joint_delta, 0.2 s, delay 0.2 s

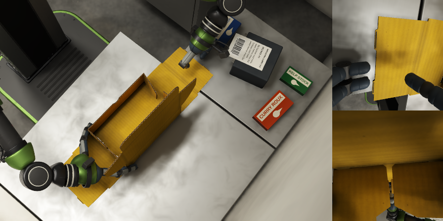R joints 14 5 63 73 -54 148, 519 -128 808, 0 83 -56, -100 0 0, 126, tips 0 -84 139, 12 86 139, -12 88 137. L joints 17 17 58 54 -97 68, 521 224 798, -1 -31 -95, -2 -95 31, 45, tips 0 32 129, 12 -31 131, -12 -31 130. Torso joints 721. Base. Camera 764 -189 2030, -16 19 -97, 76 65 1

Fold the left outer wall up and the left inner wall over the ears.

R500499499504501496500t500516507i500480508m500492504 L495509473500514488501t500500500i500500499m500500500 B500500500
